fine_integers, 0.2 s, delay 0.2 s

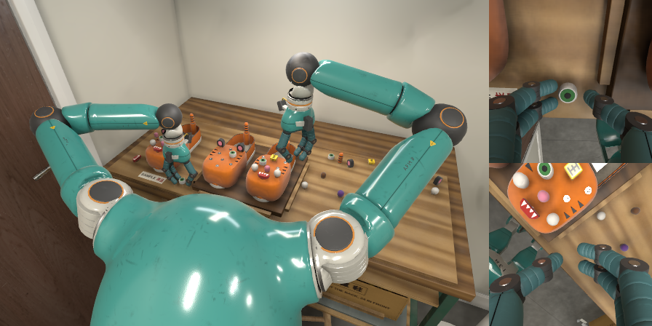R 379 -131 191, 0 0 -100, 69 -72 0, 16, tips 0 -17 145, 12 16 146, -12 16 147. L 391 223 30, 0 0 -100, -21 -98 0, 29, tips 0 24 146, 12 -23 147, -12 -22 147. Base. Camera -271 -163 678, 76 20 -62, 23 -97 -3
37932,-13054,19140,29113,11720,64,1647,0,-1747,14528,1151,1584,14621,-1152,1637,14690,39146,22284,3019,-31223,3287,38,2908,0,2378,14585,1152,-2275,14651,-1152,-2207,14668,0,0,0

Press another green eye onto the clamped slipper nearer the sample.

37935,-13051,19136,29113,11722,62,1655,0,-1757,14525,1152,1551,14614,-1151,1648,14685,39463,22364,2982,-31224,3282,43,2792,0,2126,14590,1151,-2067,14653,-1152,-2018,14667,0,-7,1
